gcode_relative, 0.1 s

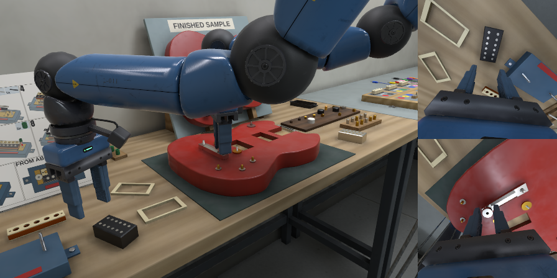R 497 106 80, 0 0 -100, 84 -54 0, 28. L 541 417 59, 0 0 -100, -24 97 0, 48. Base. Camera 58 587 340, 67 -66 -35, -72 -70 -5

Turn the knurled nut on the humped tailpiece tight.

T1 G91 G1 X0.0 Y0.0 Z0.0 A0.0 B0.0 C11.8 S28.4
